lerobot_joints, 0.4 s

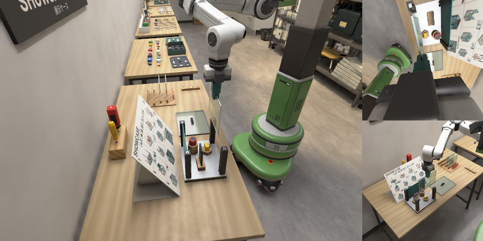R joints 15 101 -103 113 95 -75 28, 760 269 344, 1 -1 -100, 94 -35 1, 2. Torso joints 593. Base. Camera 1187 867 768, -33 -73 -60, -90 44 -4
{"j1.pos": 14.6, "j2.pos": 100.6, "j3.pos": -102.6, "j4.pos": 113.2, "j5.pos": 94.6, "j6.pos": -74.9, "j7.pos": 27.5, "grip.pos": 2, "t1.pos": 592.9, "forward.pos": 0.0, "left.pos": 0.0, "turn_left.pos": 0.0}

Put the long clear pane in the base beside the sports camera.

{"j1.pos": 9.2, "j2.pos": 98.0, "j3.pos": -104.2, "j4.pos": 109.1, "j5.pos": 92.7, "j6.pos": -74.5, "j7.pos": 29.3, "grip.pos": 0, "t1.pos": 593.1, "forward.pos": 0.0, "left.pos": -0.2, "turn_left.pos": 0.0}
